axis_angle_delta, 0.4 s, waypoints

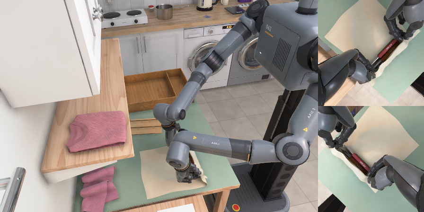R 482 54 874, -79 -1 -61, 59 22 -78, 0, tips 17 44 120, 24 58 124, 6 56 123, -14 42 56. L 475 210 874, -79 -2 -61, -60 19 78, 0, tips 17 -38 123, 24 -51 125, 6 -49 125, -14 -42 56. Base. Camera 681 720 1699, -9 -76 -64, -99 16 -5

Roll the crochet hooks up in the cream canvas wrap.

right position: 0.6 0.0 -0.2; rotation: -0.02 1.00 -0.01 4.9; thumb: 0.2 1.5 -0.7; index: -0.1 -1.3 -0.5; middle: 0.0 -0.7 -0.4; ring: 0.0 0.0 0.0
left position: 0.7 0.0 -0.1; rotation: -0.04 1.00 0.00 4.8; gripper: 0.1; thumb: 0.4 -2.6 -1.2; index: -0.1 1.6 -0.7; middle: 0.0 1.2 -0.7; ring: 0.0 0.0 0.1
base: 0.0 0.0 0.0
